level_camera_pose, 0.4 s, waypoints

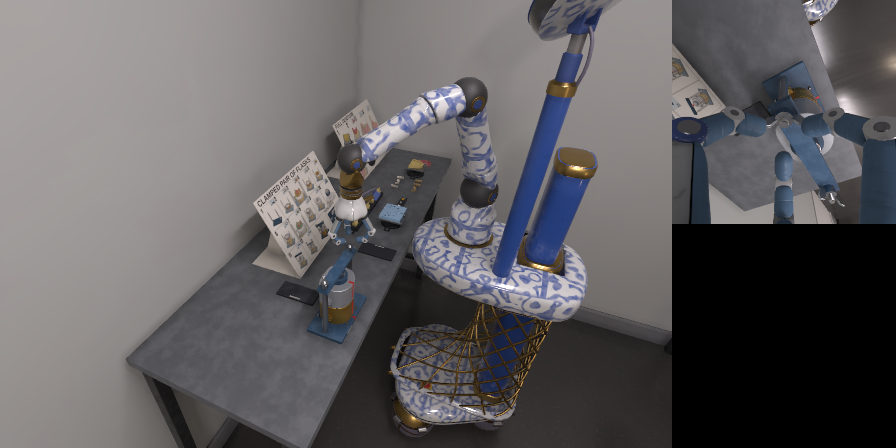R 41 673 874, 0 100 0, 13 0 -99, 37, tips 0 -27 133, 23 13 133, -23 13 133. Base. Camera 902, 0 58 82, 100 0 0
R510668469500600500513500401037t500500500i500500500m500500500 B500500500

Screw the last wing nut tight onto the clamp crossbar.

R510677469500600500521500402037
